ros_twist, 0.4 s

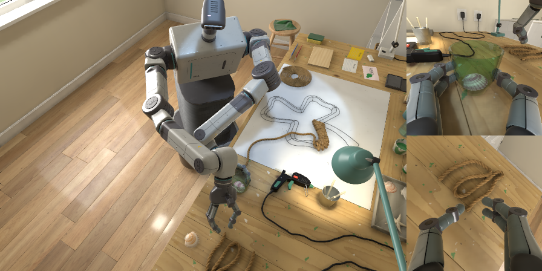R 969 -183 74, 61 -18 -77, -1 -98 22, 31, tips 0 -26 145, 12 22 146, -12 22 146. L 816 -64 29, 93 34 -17, 34 -94 0, 62, tips 0 42 146, 12 -40 147, -12 -36 146. Camera 1262 -301 945, -62 14 -77, 26 96 -4

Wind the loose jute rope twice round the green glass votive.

right_twist: {linear: {x: 0.036, y: -0.013, z: -0.039}, angular: {x: -0.02, y: -0.21, z: -0.15}}
right_gripper: {position: 0.031}
right_thumb: {thumb_x: 0.000, thumb_y: -0.003, thumb_z: 0.002}
right_index: {index_x: 0.000, index_y: 0.003, index_z: 0.000}
right_middle: {middle_x: 0.000, middle_y: 0.006, middle_z: 0.003}
left_twist: {linear: {x: 0.000, y: 0.000, z: 0.000}, angular: {x: 0.00, y: 0.00, z: 0.00}}
left_gripper: {position: 0.048}
left_thumb: {thumb_x: 0.000, thumb_y: 0.000, thumb_z: 0.000}
left_index: {index_x: 0.000, index_y: 0.000, index_z: 0.000}
left_middle: {middle_x: 0.000, middle_y: 0.000, middle_z: 0.000}
